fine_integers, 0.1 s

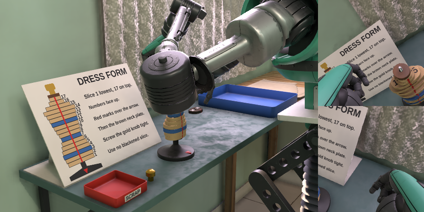R 435 -70 142, -1 39 -92, 100 2 0, 30, tips 15 16 124, 15 78 126, 6 43 74, -10 40 66, -21 39 60. L 397 176 265, -2 -9 -100, -100 -2 2, 25, tips 16 -19 106, 16 -75 108, 6 -43 73, -10 -41 64, -22 -40 57. Camera -295 1053 496, 60 -75 -27, -78 -62 -2
43500,-6962,14188,-19777,-20151,-4033,2951,1494,1602,12390,1508,7757,12557,593,4349,7414,-993,4010,6605,-2094,3897,5990,39721,17646,26524,21954,-21431,739,2489,1586,-1927,10636,1619,-7507,10794,645,-4324,7301,-992,-4136,6355,-2198,-4004,5714

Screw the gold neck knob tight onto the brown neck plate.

43570,-7060,14135,-19771,-20143,-4030,2937,1493,1660,12389,1506,7751,12556,592,4355,7431,-1001,4037,6566,-2062,3887,5999,39831,17540,26493,21979,-21410,680,2476,1581,-1921,10641,1600,-7514,10788,646,-4316,7372,-995,-4153,6388,-2181,-4040,5724
